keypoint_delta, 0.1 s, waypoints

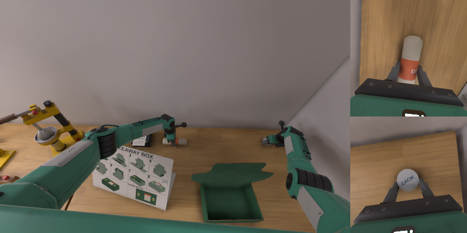R 618 829 512, 0 94 34, 100 -1 1, 55. L -5 829 526, 20 98 -1, -3 0 -100, 46. Base. Camera 1731, 0 74 67, 100 0 0

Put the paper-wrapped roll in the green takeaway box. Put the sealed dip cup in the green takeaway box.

R499497501506501500497500499 L500497501501500503499501494 B500500500
